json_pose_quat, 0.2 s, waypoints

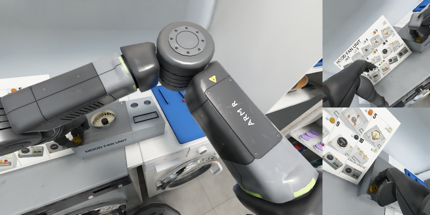R 416 159 108, -1 0 -100, 99 -11 -1, 17, tips 14 31 124, 23 64 125, 7 62 125, -10 43 56, -22 42 51. L 331 422 204, 0 0 -100, -100 9 0, 96, tips 15 12 123, 21 -106 124, 4 -106 125, -13 -107 122, -28 -104 102. Base. Head -20 35. Camera 143 -28 443, 68 -28 -67, -34 -94 5
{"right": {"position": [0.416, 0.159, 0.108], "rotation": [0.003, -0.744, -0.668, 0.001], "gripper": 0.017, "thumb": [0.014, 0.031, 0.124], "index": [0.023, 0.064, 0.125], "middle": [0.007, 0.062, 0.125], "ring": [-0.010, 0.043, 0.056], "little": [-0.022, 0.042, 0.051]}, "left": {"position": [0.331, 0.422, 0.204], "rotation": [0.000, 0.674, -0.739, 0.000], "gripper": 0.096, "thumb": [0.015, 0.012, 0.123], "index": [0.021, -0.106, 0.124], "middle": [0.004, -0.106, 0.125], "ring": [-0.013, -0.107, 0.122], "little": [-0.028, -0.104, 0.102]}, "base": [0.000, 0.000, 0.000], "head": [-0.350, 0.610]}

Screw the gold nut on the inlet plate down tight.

{"right": {"position": [0.416, 0.160, 0.108], "rotation": [0.003, -0.652, -0.759, 0.002], "gripper": 0.022, "thumb": [0.014, 0.028, 0.124], "index": [0.024, 0.067, 0.126], "middle": [0.007, 0.064, 0.125], "ring": [-0.010, 0.042, 0.056], "little": [-0.022, 0.041, 0.052]}, "left": {"position": [0.332, 0.422, 0.204], "rotation": [0.000, 0.677, -0.736, 0.003]}, "base": [0.000, 0.000, -0.001], "head": [-0.341, 0.611]}
